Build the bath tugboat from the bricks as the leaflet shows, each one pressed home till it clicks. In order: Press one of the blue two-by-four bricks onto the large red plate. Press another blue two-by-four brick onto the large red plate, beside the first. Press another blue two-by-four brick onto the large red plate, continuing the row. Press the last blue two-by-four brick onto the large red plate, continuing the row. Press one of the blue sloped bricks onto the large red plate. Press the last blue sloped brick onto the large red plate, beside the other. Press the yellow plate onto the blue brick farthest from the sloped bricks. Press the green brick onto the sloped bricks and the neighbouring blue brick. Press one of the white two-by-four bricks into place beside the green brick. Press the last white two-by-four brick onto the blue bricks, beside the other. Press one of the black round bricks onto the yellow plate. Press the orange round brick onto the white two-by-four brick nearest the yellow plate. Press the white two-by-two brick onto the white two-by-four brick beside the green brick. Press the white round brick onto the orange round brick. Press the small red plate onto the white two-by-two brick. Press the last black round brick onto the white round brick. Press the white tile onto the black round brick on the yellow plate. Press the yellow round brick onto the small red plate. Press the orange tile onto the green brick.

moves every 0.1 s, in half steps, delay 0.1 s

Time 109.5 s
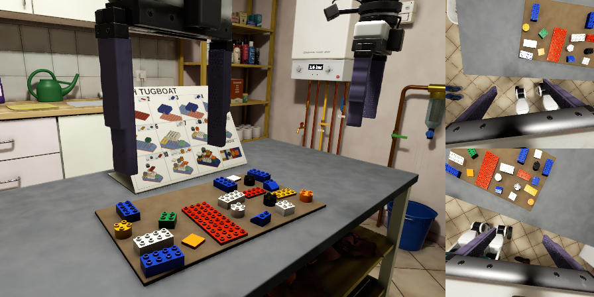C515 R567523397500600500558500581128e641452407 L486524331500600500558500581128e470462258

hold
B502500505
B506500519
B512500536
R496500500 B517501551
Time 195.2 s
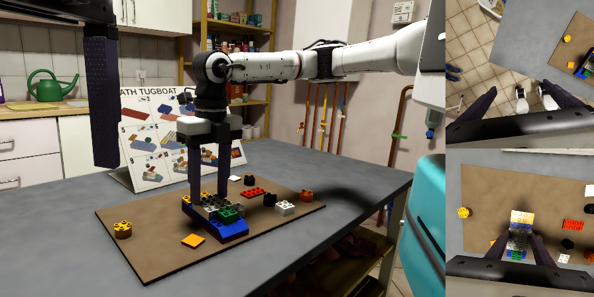C515 R491567393500600500580500560057e556495430 L465524303500600500530500595128e473462229

R501524502
R499514503
R499502503500500500510
R499500503500500500509
hold
R500500500
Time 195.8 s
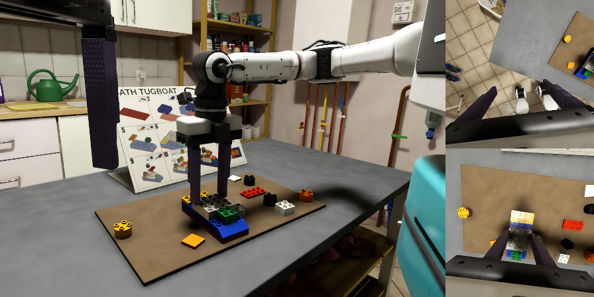C515 R491567394500600500580500560057e557495430 L465525304500600500530500596128e473462229

R500498500
R502484499
R505472501500500500472
R524474514500494500500
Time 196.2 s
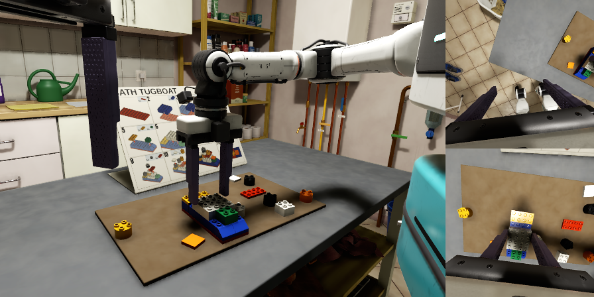C515 R491565394500600500580500560066e557495430 L465524304500600500530500595128e473462229

R547482528500488500500
R576494543500480500500
R597504555499476498500
R605516557499474498500
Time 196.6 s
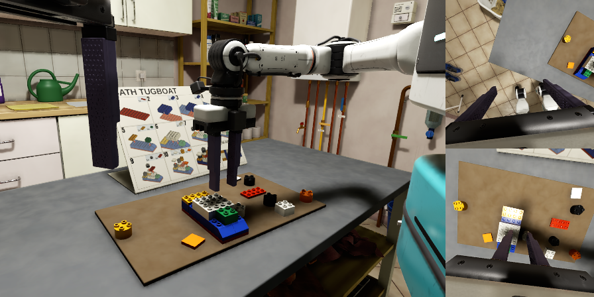C515 R501561399499600500574500567038e569493433 L465524304500600500530500595128e473462229

R599526554500476500500
R582532545502480499500
R561530534501484497500
R535522521499490498500
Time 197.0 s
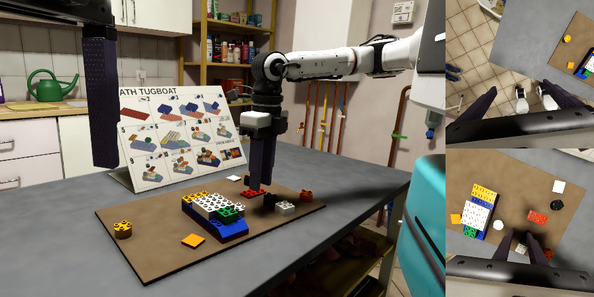C515 R522566411499600500561500579038e593491433 L465524304500600500530500595128e473462229

R518514510
hold
R501502502
hold
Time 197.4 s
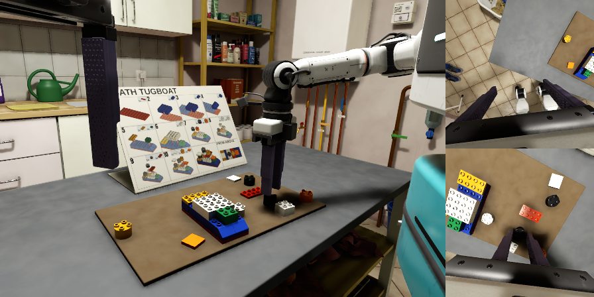C515 R527570414500600500558500582038e599490432 L465524304500600500530500595128e473462229

R500500500
R500502500
R499510498
R500518500
R500516500
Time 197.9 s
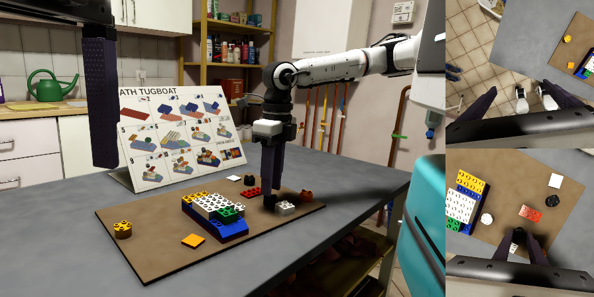C515 R527571414500600500558500582038e599490432 L465524304500600500530500595128e473462229

R500510500
hold
hold
hold
